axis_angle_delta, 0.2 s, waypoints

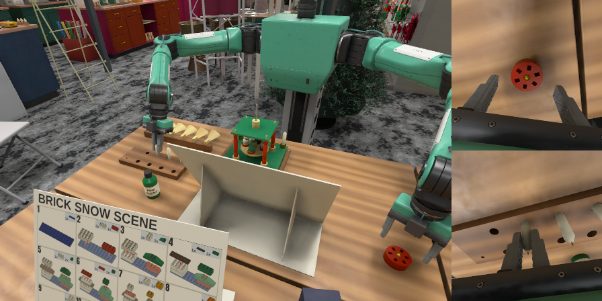R 700 -326 57, 29 1 -96, -4 100 0, 13. L 716 502 66, 0 0 -100, 30 95 0, 82. Base. Camera 1243 337 606, -69 -44 -57, -52 85 -3

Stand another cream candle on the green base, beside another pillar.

right position: 0.0 0.0 0.0; rotation: 0.77 -0.52 -0.37 0.1; gripper: 0.0
left position: 0.0 0.0 0.0
base: 0.0 0.0 0.0
